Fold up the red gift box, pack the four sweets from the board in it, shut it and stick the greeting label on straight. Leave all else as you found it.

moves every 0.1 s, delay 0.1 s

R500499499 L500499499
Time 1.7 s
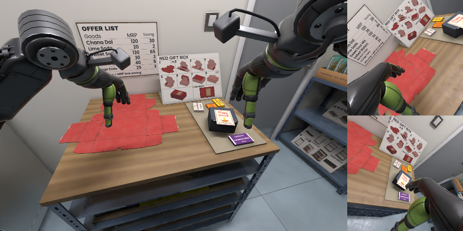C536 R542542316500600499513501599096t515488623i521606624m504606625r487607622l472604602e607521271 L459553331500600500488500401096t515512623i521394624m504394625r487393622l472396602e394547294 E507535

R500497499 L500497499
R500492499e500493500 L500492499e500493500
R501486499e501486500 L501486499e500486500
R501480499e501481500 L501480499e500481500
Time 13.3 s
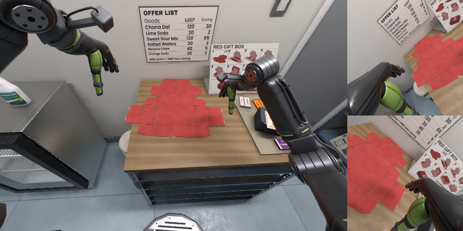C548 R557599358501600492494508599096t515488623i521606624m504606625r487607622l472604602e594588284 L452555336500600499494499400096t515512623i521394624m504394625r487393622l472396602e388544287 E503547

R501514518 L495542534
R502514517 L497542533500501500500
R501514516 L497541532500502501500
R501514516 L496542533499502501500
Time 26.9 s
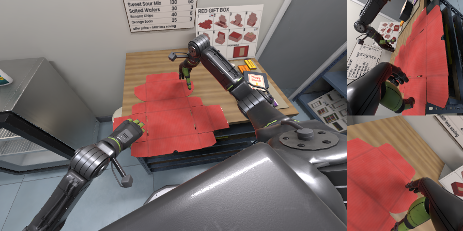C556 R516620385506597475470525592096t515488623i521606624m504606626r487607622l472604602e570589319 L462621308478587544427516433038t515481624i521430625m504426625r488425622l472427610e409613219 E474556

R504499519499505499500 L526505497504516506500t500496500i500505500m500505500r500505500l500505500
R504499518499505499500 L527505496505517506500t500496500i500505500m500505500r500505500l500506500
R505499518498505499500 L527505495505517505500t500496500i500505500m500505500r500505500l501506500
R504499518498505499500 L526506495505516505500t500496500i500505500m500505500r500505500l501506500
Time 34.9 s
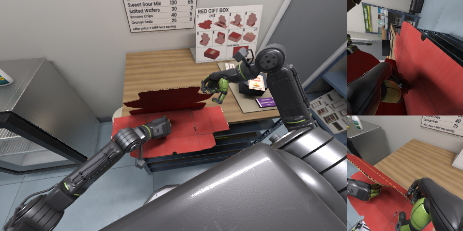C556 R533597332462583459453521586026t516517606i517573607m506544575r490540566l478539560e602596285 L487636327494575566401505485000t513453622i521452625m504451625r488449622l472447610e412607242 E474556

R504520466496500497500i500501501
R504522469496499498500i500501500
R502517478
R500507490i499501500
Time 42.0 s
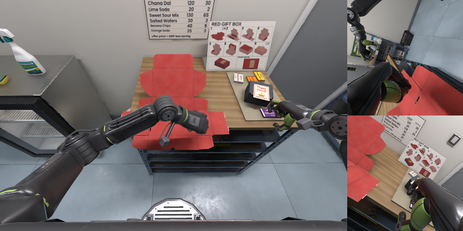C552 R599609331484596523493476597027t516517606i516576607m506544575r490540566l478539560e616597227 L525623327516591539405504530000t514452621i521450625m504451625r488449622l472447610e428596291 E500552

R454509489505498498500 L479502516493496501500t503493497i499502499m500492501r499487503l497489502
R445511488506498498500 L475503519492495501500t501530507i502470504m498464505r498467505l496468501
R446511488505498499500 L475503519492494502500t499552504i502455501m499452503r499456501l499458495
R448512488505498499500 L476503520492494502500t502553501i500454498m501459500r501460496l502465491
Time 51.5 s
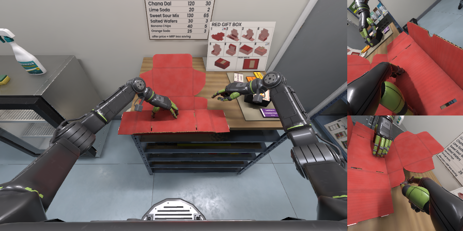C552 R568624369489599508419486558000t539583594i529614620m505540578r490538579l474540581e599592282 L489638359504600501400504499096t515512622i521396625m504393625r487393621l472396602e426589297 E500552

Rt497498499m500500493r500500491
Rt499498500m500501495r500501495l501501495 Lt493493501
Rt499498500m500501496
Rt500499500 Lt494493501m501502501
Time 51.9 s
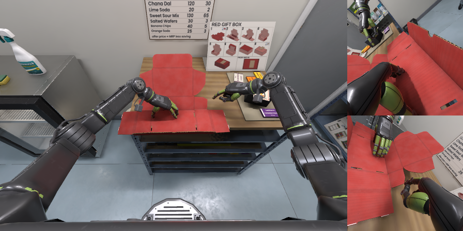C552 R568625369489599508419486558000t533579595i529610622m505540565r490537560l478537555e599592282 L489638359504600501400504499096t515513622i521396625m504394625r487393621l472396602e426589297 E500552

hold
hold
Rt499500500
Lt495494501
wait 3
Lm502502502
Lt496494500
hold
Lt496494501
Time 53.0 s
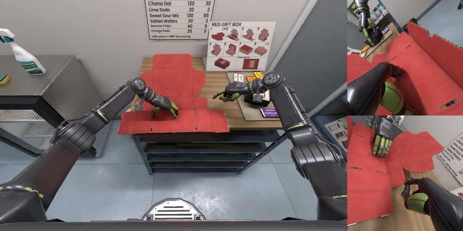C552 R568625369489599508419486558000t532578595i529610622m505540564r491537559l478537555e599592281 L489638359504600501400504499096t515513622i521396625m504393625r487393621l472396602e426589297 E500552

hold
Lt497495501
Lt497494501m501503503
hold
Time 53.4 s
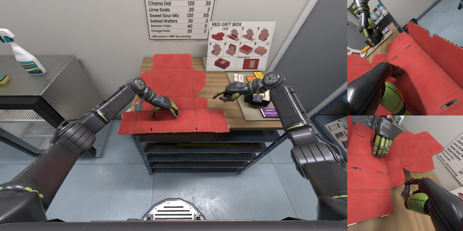C552 R568625369489599508419486558000t532578595i529610622m505540564r491537559l478537555e599592281 L489638359504600501400504499096t516513622i521396625m504394625r487393621l472396602e426589297 E500552

Lm501503502
hold
hold
hold
hold
Lm500504502
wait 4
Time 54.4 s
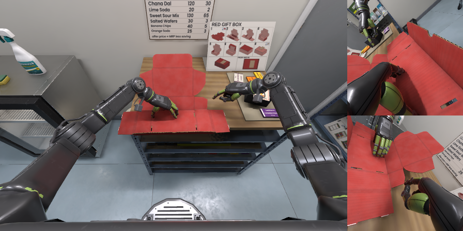C552 R568625369489599508419486558000t532578595i529610622m505540564r491537559l478537555e599592281 L489638359504600501400504500096t516513622i521396625m504393625r487393621l472396602e426589297 E500552

hold
Lm501504501
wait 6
Lm501505503
hold
hold
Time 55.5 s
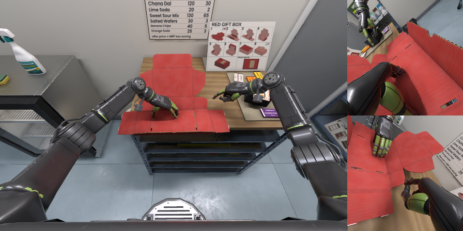C552 R568625369489599508419486558000t532578595i529610622m505540564r491537559l478537555e599592281 L489638359504600501400504500096t516513622i521396625m504393625r487393621l472396602e426589297 E500552

hold
hold
hold
Lm500505502
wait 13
R500501502 Lm501505502
R499507514500498500500 Lm501506501
R498513526500496500500
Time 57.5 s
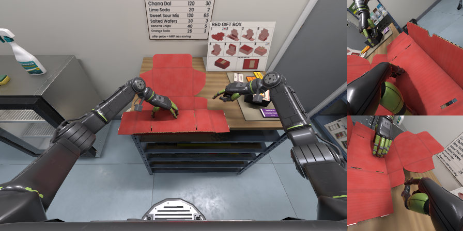C552 R568625370489599508419486558000t532578595i529610622m505540564r491537559l478537555e599592282 L489638359504600501400504500096t516513622i521396625m504393625r487393621l472396602e426589297 E500552

R496514530500496500500
R496513528501496499500
R492512522501496499500
R485513515500496500500
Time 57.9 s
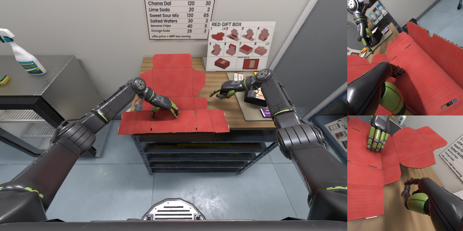C552 R567631381488599507416486553000t532578595i529610622m505540564r491537559l478537555e588584295 L489638358503600501400503500096t516514622i521396625m504394624r487393621l472396602e426589297 E500552

R479512506500497500500 Lm501505503
R476508496500498499500
R484501487
R496491478501499500500 Lm501506503
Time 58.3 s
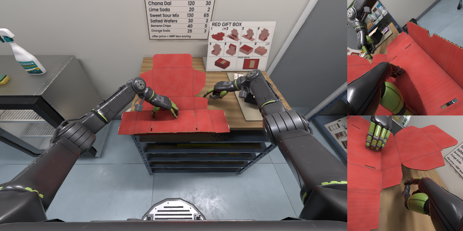C552 R559636384488599506413486548000t532578595i529610622m505540564r491537559l478537555e580581300 L489638358504600501400504500096t516513622i521396625m504393625r487393621l472396602e427589297 E500552

R500486472501500501500
R496486470500502502500
R488488470500504503500i501500500
R480491473501506502500i501501499
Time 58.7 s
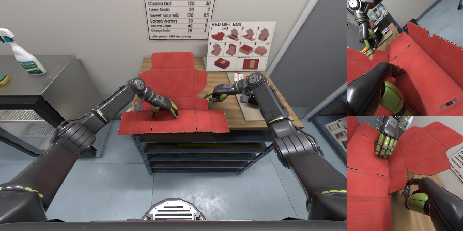C552 R556631374487599508414485549000t532578595i528609622m505540564r491537559l478537555e590593287 L489638358504600501400504500096t516513622i521396625m504393625r487393621l472396602e426589297 E500552

R474493477500508501500
R471495482500511501500
R469498486500514500500i502502499
R467501490499516500500
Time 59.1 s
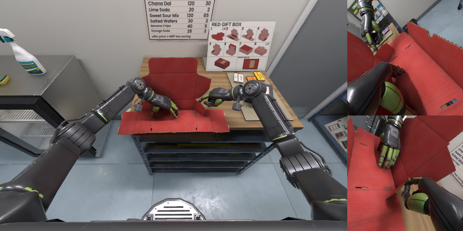C552 R547628364487599511422483560000t532578595i526607622m505540564r491537559l478537555e594600277 L489638359504600501400504500096t516513622i521396625m504393625r487393621l472396602e426589297 E500552

R466504496498516500500i504504498 Lm500506502
R469506503498515498500i503504499
R473508507497514497500i502502499
R478510511496512496500i501502500
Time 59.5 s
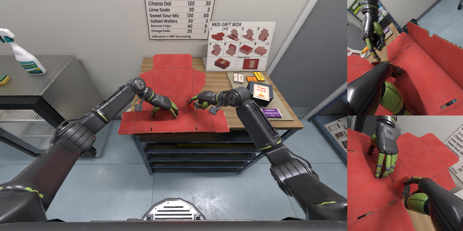C552 R533629362491599511438485577000t532578595i530610621m505540564r491537559l478537555e587606275 L489638359504600501400504500096t515513622i521396625m504394626r487393621l472396602e427589297 E500552

R485509510496508497500
Lm501506502
R504496498501498500500 Lm501506501
R516486492503492501500i499501499
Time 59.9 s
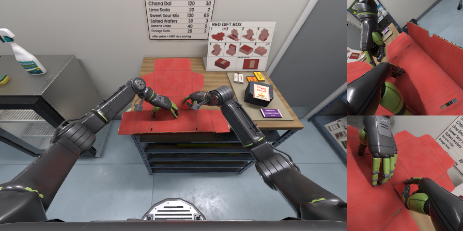C552 R527633365495600507448491585000t532578595i530612621m505540564r491537559l478537555e580607279 L489638358504600501400504500096t515513622i521396625m504394626r487393621l472396602e427589297 E500552

R525478489503489502500
R528475492503488503500i499499500
R527474497502487503500i499498501
R528473501501488502500
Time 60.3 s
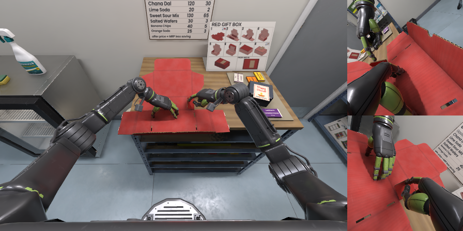C552 R535624361491599511437486576000t532578595i529612620m505540564r491537559l478537555e589604276 L489638359503600501400503500096t515513622i521396625m504393625r487393621l472396602e427589297 E500552

R526478496501488502500
R523487483501487502500
R520498469501487501500 Lm501506503
R516506458501487501500
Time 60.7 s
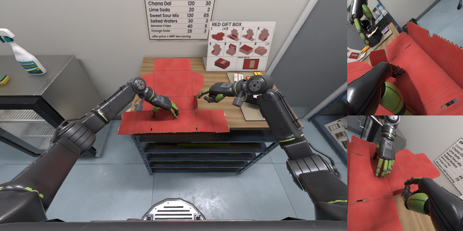C552 R547615358486598511424482562000t532578595i529610621m505540564r491537559l478537555e599598275 L489638358503600501400503500096t516513622i521396625m504394625r487393621l472396602e427589297 E500552

R514510451500486501500
R514511449500486501500
R514512451500486501500
R513514456500487501500
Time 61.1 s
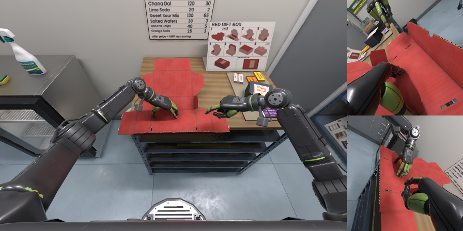C552 R553619337483598510413480545000t532578595i529610621m505540564r491537559l478537555e610599259 L489638359504600501400504500096t515513622i521396625m504394625r487393621l472396602e426589297 E500552

R510520467499488501500
R506528485499490500500
R503530502499492500500
R502523514499492499500
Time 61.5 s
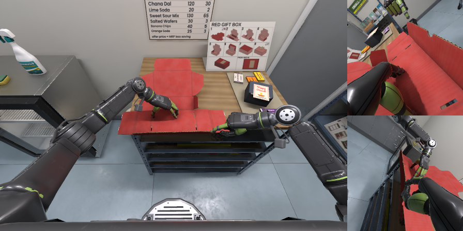C552 R558628323480598507406479528000t532578595i529610621m505540564r491537559l478537555e614598247 L489638359504600502400504500096t515513622i521396625m503394625r487393621l472396602e426589297 E500552

R502512523499491498500 Lm502506503
R500500530499491497500 Lm502506503
R496492534499490496500 Lm502506502
R489490534500490495500
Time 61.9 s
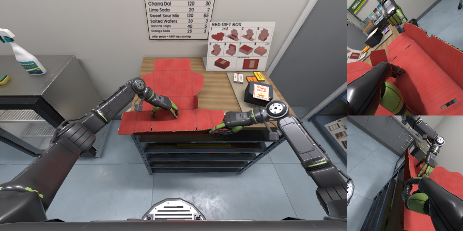C552 R559634332482598503403481516000t532578595i529610621m505540564r491537559l478537555e609600259 L489638359504600502400504500096t515513622i521396625m504394626r487393621l472396602e426589297 E500552

R480491531500490496500
R473492526500489498500
R475494519500491500500
R487497509i499502499
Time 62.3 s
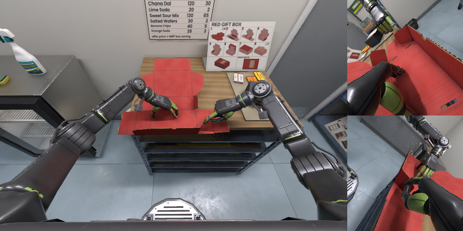C552 R551630345486599500401486499000t532578595i529608622m505540564r491537559l478537555e598596278 L489638359504600501400504500096t516513622i521396625m504394625r487393621l472396602e426589297 E500552

Ri499503499 Lm501505502
hold
hold
hold
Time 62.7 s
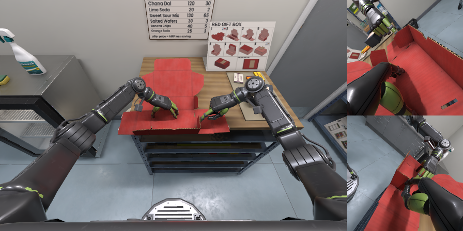C552 R548629347486599499401486496000t532578595i529610622m505540564r491537559l478537555e595595281 L489638359504600501400504500096t516513622i521396625m504394625r487393621l472396602e426589297 E500552

R499499500
R493499500500500499500
R479498499500499496500
R469498496500498494500i500501499
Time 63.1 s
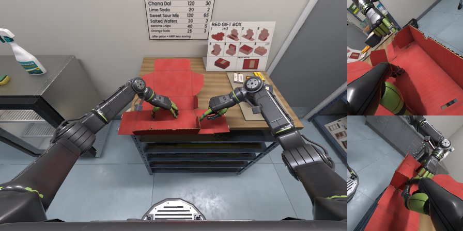C552 R546629347487599499401487496000t532578595i528610621m505540564r491537559l478537555e595595282 L489638359504600501400504500096t516513622i521396625m504394625r487393621l472396602e426589297 E500552

R468500489501499494500
R473503483501500494500i500502499
R481504480500500494500
R488504482500500495500 Lt496495501
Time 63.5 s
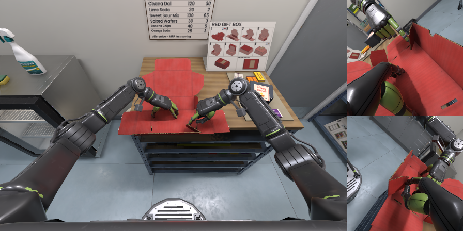C552 R534630342497600500400497494000t532578595i528610621m505540564r491537559l478537555e591597282 L489638359504600501400504500096t516513622i521396625m504394625r487393621l472396602e427589297 E500552

R494502490i501501500
R502498501500502502500
R513490513500507506500i501500500
R522483517500510508500 Lm500505502
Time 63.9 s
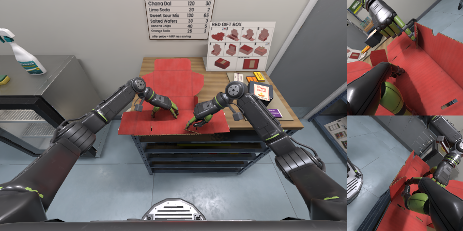C552 R533630339498600500400498497000t532578595i529612621m505540564r491537559l478537555e592599280 L489638359504600501400504499096t515513622i521396625m504394625r487393621l472396602e427589297 E500552

R526480512500511509500i500499500
R527479504501512509500 Lm500505501
R528479500501512508500
R526485496502512508500
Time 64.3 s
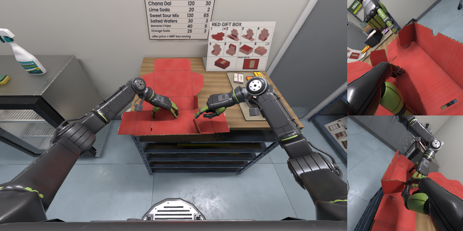C552 R544621343485599503402484514000t532578595i529610621m505540564r491537559l478537555e598598276 L489638358504600501400504500096t515513622i521396625m504394625r487393621l472396602e426589297 E500552

R521498490504513509500 Lt497494501
R516509484505514509500 Lm501504502
R514515482505514509500
R514516481506513509500 Lm501504503
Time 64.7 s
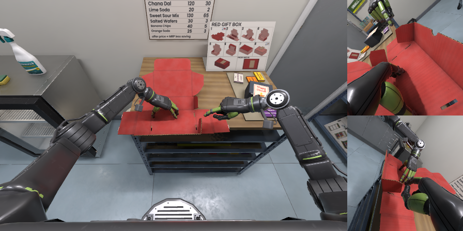C552 R552621339473595513410470532000t532578595i529610621m505540564r491537559l478537555e606601262 L489638359503600501400503500096t515513622i521396625m504394624r487393621l472396602e426589297 E500552

R514517480506513508500
R514517481506514508500
R513517481506514509500 Lm502504502
R513518481506514509500
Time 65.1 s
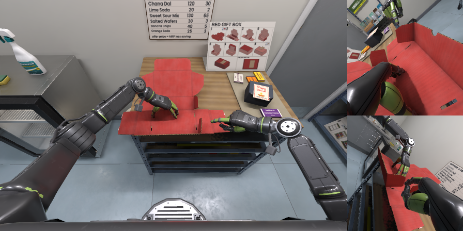C552 R558628331465589529424455546000t532578595i529610621m505540564r491537559l478537555e608606239 L489638359504600501400504500096t515513622i521396625m504394625r487393621l472396602e426589297 E500552

R513518481505514509500
R513518481505514508500
R513517481506514508500
R513518481506514508500
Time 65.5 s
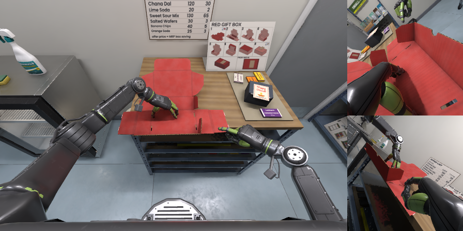C552 R564635323461581545442441556000t532578595i529610621m505540564r491537559l478537555e600611218 L489638359504600501400504500096t515513622i521396625m504394625r487393621l472396602e426589297 E500552

R513518481506514509500
R511515484505511507500
R505508492502506503500
hold
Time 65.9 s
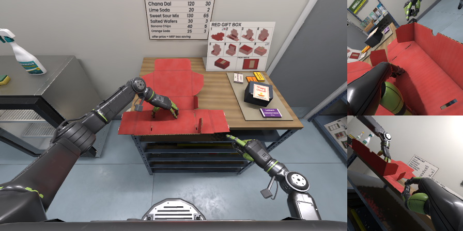C552 R570641315462572558460430560000t532578595i529610621m505540564r491537559l478537555e584615204 L489638359504600502400504499096t515513622i521396625m504394625r487393621l472396602e426589297 E500552

R499500502
hold
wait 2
R499500502
hold
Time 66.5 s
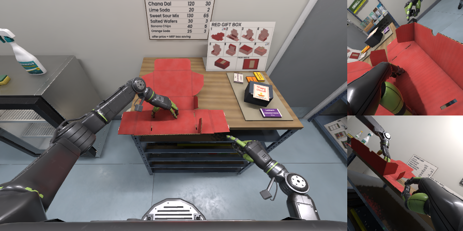C552 R570641315462572558460431560000t532578595i529610621m505540564r491537559l478537555e583615203 L489638359504600502400504499096t515513622i521396625m504394625r487393621l472396602e426589297 E500552

Lm503504502
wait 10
Lm502505502
hold
hold
hold
hold
hold
hold
R500519507502501502500
R499538512505502504500 Lm502505501
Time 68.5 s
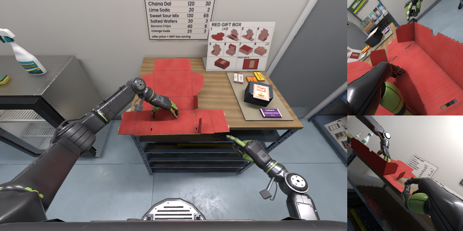C552 R570642316462572559460430560000t532578595i529610621m505540564r491537559l478537555e583615203 L489638359504600502400504499096t515513622i521396625m504393625r487393621l472396602e426589297 E500552

R498542515506502504500 L498517497
R498537517505502503500e485512527
R498524521e497507526
R498510526e502505525 Lm502505502
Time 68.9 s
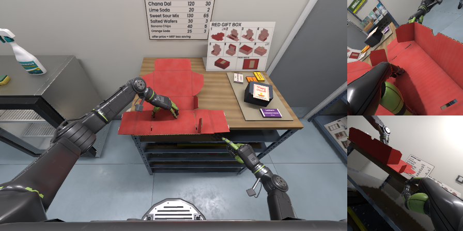C552 R569659323460564565467423555000t532578595i529610621m505540564r491537559l478537555e574622214 L489638359503600502400503499096t515513622i521396625m504394624r487393621l472396602e427589298 E500552

R500501528e504503524
R500495526500499499500e508501521 Lm502505503
R502483518499495499500e517497514
R504472510497491498500
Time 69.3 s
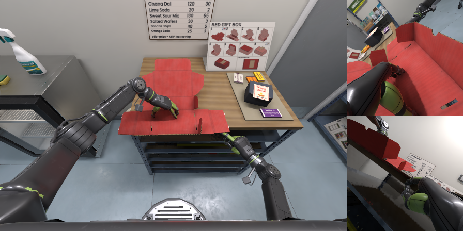C552 R569659334459564565465423554000t532578595i529610621m505540564r491537559l478537555e576623225 L489638359504600501400504499096t515513622i521396625m504394625r487393621l472396602e427589297 E500552

R504466507496489497500
R501465507495488496500i499501500 L498517496
R497465507494488495500
R493465508494490495500
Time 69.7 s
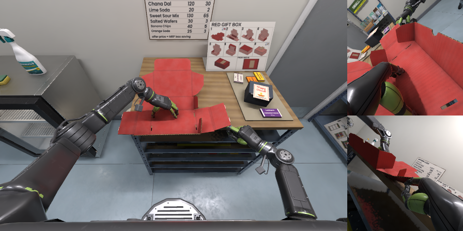C552 R570644336453571553452429552000t532578595i529609621m505540564r491537559l478537555e589619228 L489638359504600502400504499096t515513622i521396625m504394625r487393621l472396602e426589297 E500552

R489467507493492494500i500501500
R486468505493495493500
R483469503492500492500
R481472502493503493500i501502499e525480506 Lm501504502
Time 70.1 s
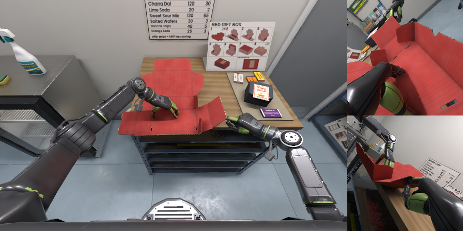C552 R565630338456580540440441554000t532578595i528608622m505540564r491537559l478537555e601612234 L489638359504600501400504499096t515513622i521396625m504394625r487393621l472396602e426589297 E500552

R487483501496503496500
R495494501i501503499
hold
Ri500503499
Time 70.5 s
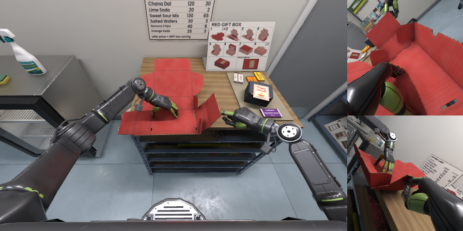C552 R561625338462585537439447559000t532578595i529609622m505540564r491537559l478537555e608606235 L489638359504600502400504499096t515513622i521396625m504394625r487393621l472396602e426589297 E500552

hold
R499500501i500501500 Lm501504502
Rt500496505m500500502
Rt498477521i498499501m500500519
Rt492450530i497497501m500519548r500501503l500501501
Rt488428524i496496502m500549555l501501503
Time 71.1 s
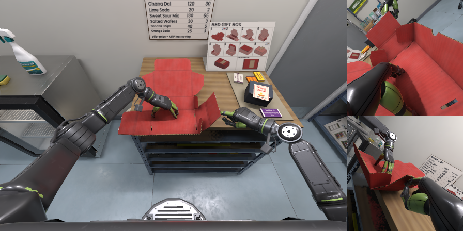C552 R561624338462585537439447559000t532572603i528609622m505539570r491537559l478537555e608606235 L489638359504600502400504499096t515513622i521396625m504394625r487393621l472396602e426589297 E500552

Rt486435508m501559538r500502506
Rt490457497m501543512r500501503l501500502
Rm501524501l500500501
Ri500501500m500511499r500501501l500500501
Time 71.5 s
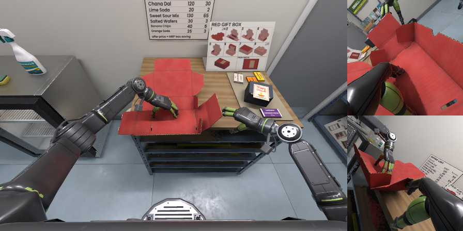C552 R561625338462585537439447559090t517495625i524605625m506595626r491539564l479538558e608606235 L489638359504600502400504500096t515513622i521396625m504394625r487393621l472396602e426589297 E500552

hold
Rt499499500i500502500l500501501
Rr499500501
Ri501503499l500501501
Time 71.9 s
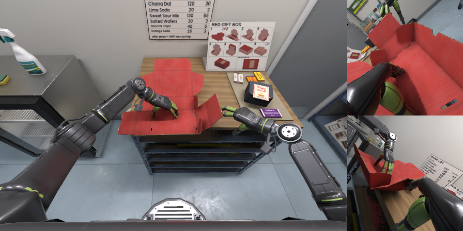C552 R561625338462585537439447559096t516488623i523604625m506606625r491540565l479538559e608606235 L489638359504600502400504500096t515513622i521396625m504394625r487393621l472396602e426589297 E500552

Lm500504502
hold
hold
hold
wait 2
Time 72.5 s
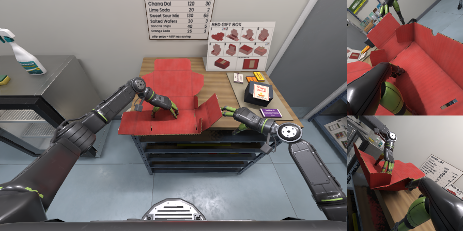C552 R561625338462585537439447559096t515488623i524606624m506606625r490540566l478539560e608606235 L489638359504600501400504500096t515513622i521396625m504394625r487393621l472396602e426589297 E500552

R494498500496507502500 Lm501503502
R488495499492513504500
R485494499492515505500i500502499
R485494499492516505500e487511495
